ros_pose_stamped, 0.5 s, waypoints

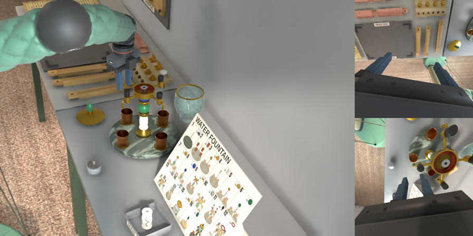R 660 6 292, 1 1 -100, 73 68 1, 31. L 518 635 478, 0 0 -100, 0 -100 0, 110. Base. Camera 631 -1426 1185, 12 80 -58, 99 -11 5
right_pose: {position: {x: 0.6595, y: 0.0055, z: 0.2921}, orientation: {x: 0.399, y: 0.917, z: 0.003, w: 0.002}}
right_gripper: {position: 0.0308}
left_pose: {position: {x: 0.5181, y: 0.6350, z: 0.4779}, orientation: {x: 1.000, y: 0.000, z: 0.000, w: 0.000}}
left_gripper: {position: 0.1100}
base: {forward: 0.0000, left: 0.0000, turn_left: 0.000}

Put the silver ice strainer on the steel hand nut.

right_pose: {position: {x: 0.5834, y: -0.0683, z: 0.1733}, orientation: {x: 0.115, y: 0.993, z: 0.001, w: 0.000}}
right_gripper: {position: 0.0302}
left_pose: {position: {x: 0.5186, y: 0.6362, z: 0.4771}, orientation: {x: 1.000, y: 0.000, z: -0.001, w: 0.001}}
